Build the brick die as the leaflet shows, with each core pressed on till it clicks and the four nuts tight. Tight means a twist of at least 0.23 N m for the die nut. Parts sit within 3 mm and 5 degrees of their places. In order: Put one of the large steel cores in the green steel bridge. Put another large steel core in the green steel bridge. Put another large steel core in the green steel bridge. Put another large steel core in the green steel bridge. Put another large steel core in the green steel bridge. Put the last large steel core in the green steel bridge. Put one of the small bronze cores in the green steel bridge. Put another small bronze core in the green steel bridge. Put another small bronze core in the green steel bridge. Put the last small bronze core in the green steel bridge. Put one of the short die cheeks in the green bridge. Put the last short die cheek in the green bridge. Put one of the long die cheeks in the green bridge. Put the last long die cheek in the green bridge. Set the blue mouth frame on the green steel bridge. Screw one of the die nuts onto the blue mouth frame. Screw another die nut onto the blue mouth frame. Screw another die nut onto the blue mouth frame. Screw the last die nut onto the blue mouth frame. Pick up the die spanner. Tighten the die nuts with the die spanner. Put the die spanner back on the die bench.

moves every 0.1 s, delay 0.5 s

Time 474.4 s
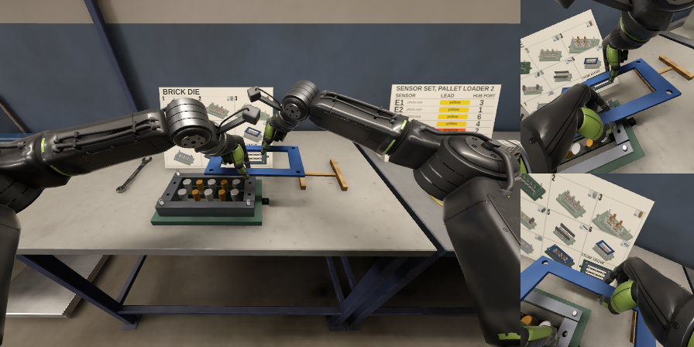C539 R498576380467595501502500600010t516529624i515564625m507545562r490543556l478542551e574542311 L486576348534594500498500400010t513471624i515436625m507455563r490457556l478458551e395543294

R483517492 L481517494
R496515496500499501500 L493516499500499501500
R502509498 L500510500
R503503499
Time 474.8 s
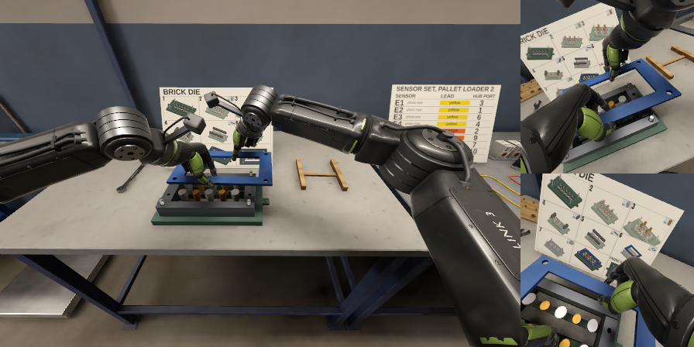C539 R476577372467595500501500600010t516530624i515565625m507545562r490543556l478542551e559541313 L464577340535594500499500400010t514471624i515436625m507455563r490457556l478458551e380547276

hold
hold
R503499497501500501500 L502499499501499501500
R505501497501499503500 L505501498502499503500
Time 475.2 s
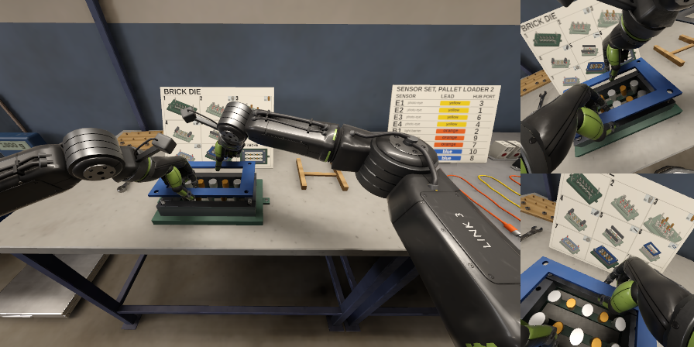C539 R469585370467594500500500600010t516530624i515565625m507545562r490543556l478542551e556545314 L457584337534594500499500400010t514471624i515436625m507455563r490457556l478458551e377551271

R505502497501499503500t504538482 L505502498
R504500498 L503501499500499501500
R502500498 L501500499
R501500498e499499500 L500500499
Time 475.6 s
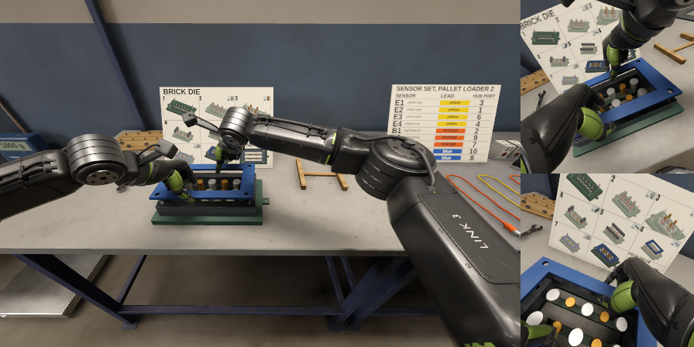C539 R468586370467594500500500600010t516530624i515565625m507545562r490543556l478542551e556546314 L457585337534594500500500400010t514471624i515436625m507455563r490457556l478458551e376551271

R501501498e499499500 L500501499
R502501499e500501500 L501501499
R502501499e500502500 L501502499
R502502499e500501500 L500501500
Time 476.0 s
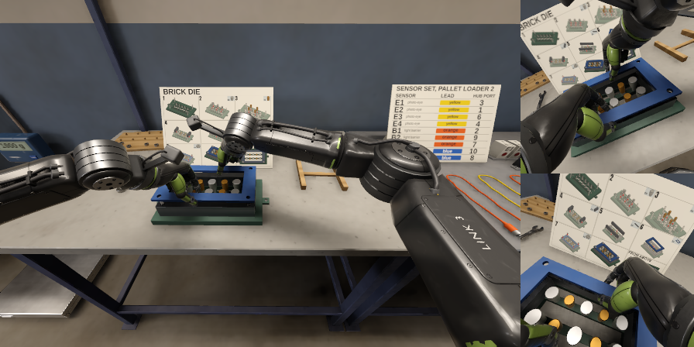C539 R469588369464593501500499600010t515530624i515565626m507545562r490543556l478542551e558547314 L458587337532595501500501400010t515471624i515436625m507455563r490457556l478458551e377551272

Re500501500 L500499500
hold
hold
hold
